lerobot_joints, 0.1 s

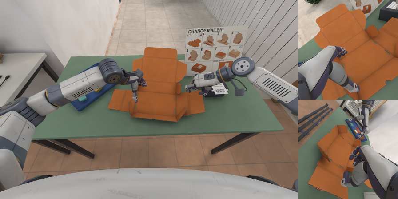R joints 50 62 -55 101 107 -61 -60, 506 -227 922, 11 13 -99, 11 98 14, 24, tips 17 19 106, 17 74 108, 6 43 74, -10 40 67, -21 39 60. L joints 56 38 -65 111 53 -69 54, 516 47 915, -19 -25 -95, -94 31 11, 96, tips 15 14 121, 21 -110 122, 4 -110 124, -13 -110 120, -28 -107 100. Torso joints 703. Base. Head 0 55. Camera 123 0 1404, 58 0 -82, 0 -100 0
{"right_j1.pos": 49.6, "right_j2.pos": 61.8, "right_j3.pos": -55.2, "right_j4.pos": 101.3, "right_j5.pos": 106.7, "right_j6.pos": -60.6, "right_j7.pos": -60.4, "right_grip.pos": 25, "right_thumb_x.pos": 16.7, "right_thumb_y.pos": 19.4, "right_thumb_z.pos": 106.5, "right_index_x.pos": 16.8, "right_index_y.pos": 73.9, "right_index_z.pos": 107.7, "right_middle_x.pos": 6.4, "right_middle_y.pos": 43.3, "right_middle_z.pos": 73.9, "right_ring_x.pos": -9.7, "right_ring_y.pos": 40.0, "right_ring_z.pos": 66.6, "right_little_x.pos": -21.4, "right_little_y.pos": 39.1, "right_little_z.pos": 59.8, "left_j1.pos": 56.0, "left_j2.pos": 37.7, "left_j3.pos": -65.1, "left_j4.pos": 110.6, "left_j5.pos": 53.0, "left_j6.pos": -69.1, "left_j7.pos": 54.1, "left_grip.pos": 100, "left_thumb_x.pos": 15.2, "left_thumb_y.pos": 14.3, "left_thumb_z.pos": 121.4, "left_index_x.pos": 20.8, "left_index_y.pos": -109.6, "left_index_z.pos": 122.2, "left_middle_x.pos": 4.4, "left_middle_y.pos": -109.7, "left_middle_z.pos": 123.5, "left_ring_x.pos": -12.5, "left_ring_y.pos": -110.2, "left_ring_z.pos": 119.6, "left_little_x.pos": -28.4, "left_little_y.pos": -106.9, "left_little_z.pos": 99.8, "t1.pos": 703.1, "forward.pos": 0.0, "left.pos": 0.0, "turn_left.pos": 0.0, "pan.pos": 0.2, "tilt.pos": 54.6}

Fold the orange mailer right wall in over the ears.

{"right_j1.pos": 49.7, "right_j2.pos": 61.8, "right_j3.pos": -55.2, "right_j4.pos": 101.0, "right_j5.pos": 106.8, "right_j6.pos": -60.8, "right_j7.pos": -60.5, "right_grip.pos": 25, "right_thumb_x.pos": 16.6, "right_thumb_y.pos": 19.3, "right_thumb_z.pos": 106.4, "right_index_x.pos": 16.9, "right_index_y.pos": 73.5, "right_index_z.pos": 107.6, "right_middle_x.pos": 6.3, "right_middle_y.pos": 43.3, "right_middle_z.pos": 74.8, "right_ring_x.pos": -9.8, "right_ring_y.pos": 40.0, "right_ring_z.pos": 66.7, "right_little_x.pos": -21.2, "right_little_y.pos": 39.2, "right_little_z.pos": 59.8, "left_j1.pos": 57.2, "left_j2.pos": 37.5, "left_j3.pos": -66.2, "left_j4.pos": 108.5, "left_j5.pos": 56.6, "left_j6.pos": -65.5, "left_j7.pos": 42.6, "left_grip.pos": 100, "left_thumb_x.pos": 15.0, "left_thumb_y.pos": 14.3, "left_thumb_z.pos": 121.0, "left_index_x.pos": 20.9, "left_index_y.pos": -107.5, "left_index_z.pos": 122.9, "left_middle_x.pos": 4.4, "left_middle_y.pos": -108.5, "left_middle_z.pos": 123.9, "left_ring_x.pos": -12.5, "left_ring_y.pos": -108.5, "left_ring_z.pos": 120.6, "left_little_x.pos": -28.4, "left_little_y.pos": -106.7, "left_little_z.pos": 100.5, "t1.pos": 703.1, "forward.pos": 0.0, "left.pos": 0.1, "turn_left.pos": 0.0, "pan.pos": 0.2, "tilt.pos": 54.6}
